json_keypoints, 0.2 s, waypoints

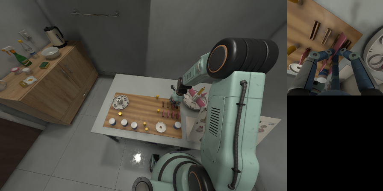R 467 21 854, 0 0 -100, -1 -100 0, 2, tips 0 -10 147, 7 5 146, -7 5 146. Base. Camera 39 220 1559, 55 8 -83, 14 -99 0
{"arm": {"points": [467.3, 20.9, 974.1, 467.6, 31.5, 854.1, 467.3, 9.7, 854.1], "thumb": [0.0, -9.9, 146.5], "index": [6.7, 4.8, 146.1], "middle": [-7.0, 5.0, 145.6]}, "base": [0.0, 0.0, 0.000]}

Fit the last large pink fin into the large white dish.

{"arm": {"points": [467.3, 20.9, 992.1, 467.6, 30.6, 872.1, 467.3, 10.6, 872.1], "thumb": [0.0, -2.8, 143.3], "index": [0.3, -0.1, 142.1], "middle": [-2.4, 0.2, 142.8]}, "base": [-0.1, 0.0, 0.000]}
